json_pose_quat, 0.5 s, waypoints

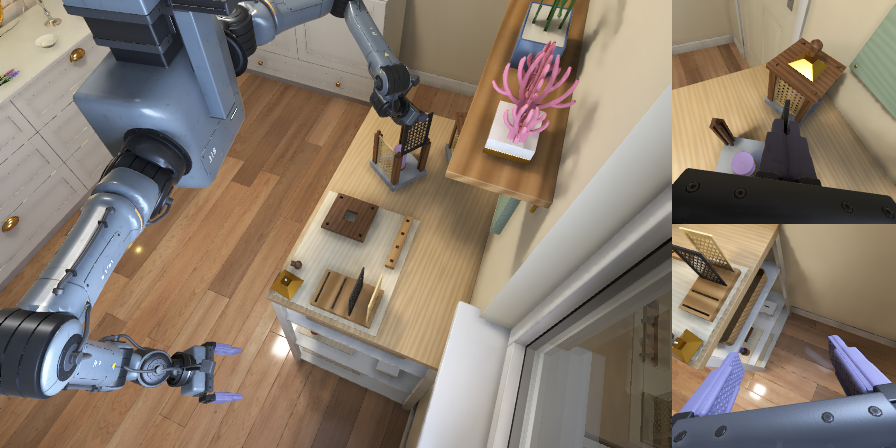R 212 -456 1062, 58 24 -77, 37 -93 -1, 94. L 539 424 1123, 55 53 -64, 70 -72 0, 4. Base. Camera 507 -608 2045, -13 52 -84, 97 23 -2
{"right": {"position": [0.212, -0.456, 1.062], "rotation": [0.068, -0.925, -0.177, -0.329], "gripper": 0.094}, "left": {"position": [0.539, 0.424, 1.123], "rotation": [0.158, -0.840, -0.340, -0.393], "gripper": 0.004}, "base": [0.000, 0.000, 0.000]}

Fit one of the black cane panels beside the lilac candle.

{"left": {"position": [0.539, 0.423, 1.034], "gripper": 0.000}}
